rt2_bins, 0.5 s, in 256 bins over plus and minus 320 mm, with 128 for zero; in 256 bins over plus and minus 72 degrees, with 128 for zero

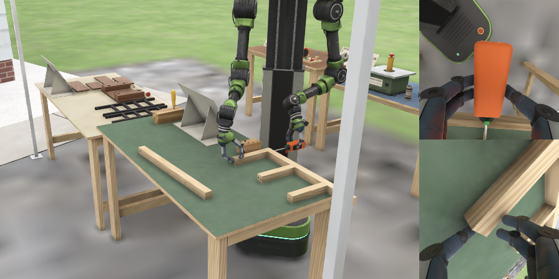R 562 -171 838, 20 55 -81, -19 83 52, 32, tips 0 -27 145, 12 27 144, -12 18 145. L 290 105 823, 5 -6 -100, 73 68 -1, 35, tips 0 26 145, 12 -26 146, -12 -26 145. Base. Camera 2676 148 1815, -90 -20 -38, -21 98 0

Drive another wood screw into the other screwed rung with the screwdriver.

0 128 128 128 128 128 128 221 128 128 128 128 128 128 128 128 128 128 128 128 128 128 128 214 128 128 128 128 128 128 128 128 128 128 128 128
